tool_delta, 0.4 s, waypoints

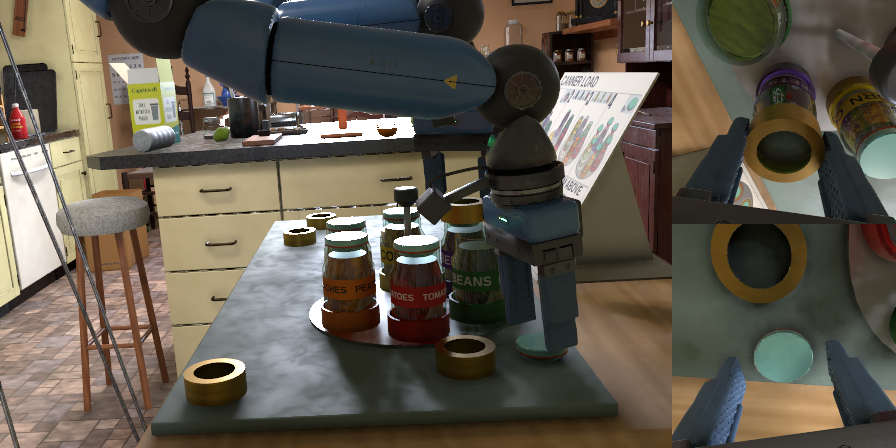R 178 244 648, 9 100 2, -24 0 97, 65. L 143 165 847, 6 99 10, -86 0 50, 54. Base. Camera 290, -1 20 98, 100 7 0

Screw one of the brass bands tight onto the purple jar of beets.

R500500514500499500479 L500500506500500501514 B500500500
